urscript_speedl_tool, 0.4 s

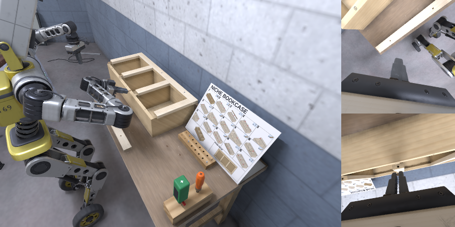R -255 622 895, 74 50 46, -53 0 85, 6. L -571 558 1122, 0 100 0, -30 -1 -95, 0. Base. Camera 810, 0 66 75, 100 -1 0

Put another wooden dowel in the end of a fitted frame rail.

speedl(in_tool([0.035, 0.000, 0.046, 0.00, 0.00, 0.00]), a=5) # right
rq_move(254) # right
speedl(in_tool([0.000, 0.000, 0.000, 0.00, 0.00, 0.00]), a=5) # left
rq_move(255) # left
set_base([0.000, 0.000, 0.000])
